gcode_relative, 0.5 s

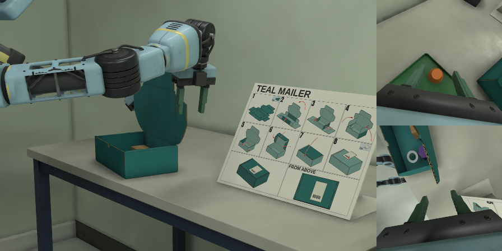R 646 -215 981, -3 17 -98, 100 1 -3, 56. L 734 254 868, 48 -44 -76, -68 -73 0, 66. Base. Camera -61 -1662 1235, 43 89 -18, 90 -44 -1

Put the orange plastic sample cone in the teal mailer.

T2 G91 G1 X1.0 Y1.8 Z-23.5
